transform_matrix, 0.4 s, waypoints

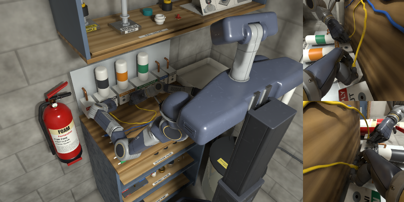R 686 35 42, 73 3 -68, -4 100 0, 2, tips 18 34 107, 18 56 108, 6 45 62, -10 43 56, -22 42 51. L 682 219 72, 73 -1 -69, 2 100 0, 3, tips 18 -33 107, 19 -57 108, 6 -46 62, -10 -44 56, -22 -42 51. Base. Camera -330 622 1040, 62 -45 -65, -58 -82 1
right matrix: -0.679 -0.036 0.734 0.686 -0.026 0.999 0.026 0.035 -0.734 -0.001 -0.679 0.042; gripper: 0.002; thumb: 0.018 0.034 0.107; index: 0.018 0.056 0.108; middle: 0.006 0.045 0.062; ring: -0.010 0.043 0.056; little: -0.022 0.042 0.051
left matrix: -0.685 0.018 0.728 0.682 0.011 1.000 -0.015 0.219 -0.729 -0.002 -0.685 0.072; gripper: 0.003; thumb: 0.018 -0.033 0.107; index: 0.019 -0.057 0.108; middle: 0.006 -0.046 0.062; ring: -0.010 -0.044 0.056; little: -0.022 -0.042 0.051
base: 0.000 0.000 0.000

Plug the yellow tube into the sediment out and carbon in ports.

right matrix: -0.679 -0.036 0.734 0.664 -0.025 0.999 0.026 0.035 -0.734 -0.001 -0.679 0.025; gripper: 0.000; thumb: 0.019 0.045 0.100; index: 0.021 0.045 0.102
left matrix: -0.684 0.016 0.729 0.683 0.010 1.000 -0.013 0.219 -0.729 -0.002 -0.684 0.073; gripper: 0.000; thumb: 0.019 -0.046 0.101; index: 0.021 -0.044 0.100; middle: 0.006 -0.046 0.063; little: -0.021 -0.042 0.051
